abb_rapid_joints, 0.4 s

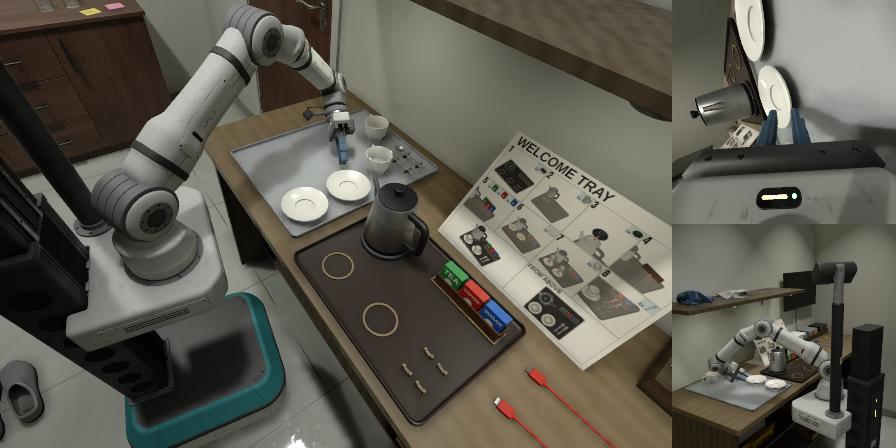R joints -32 55 78 -37 92 58, 573 160 51, -16 -80 -57, 11 56 -82, 19. Torso joints 410. Base. Camera 200 -547 682, 30 58 -76, 91 -40 6
MoveAbsJ [-31.7,54.6,78.1,-36.7,91.5,57.6], vmax, fine, tool0;
g_MoveTo 18.6;
Set_torso [410.5];
Set_base [0.0,0.0,0.0];

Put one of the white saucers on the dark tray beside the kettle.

MoveAbsJ [-31.6,54.8,78.4,-36.7,90.9,57.9], vmax, fine, tool0;
Set_base [0.2,0.0,0.0];
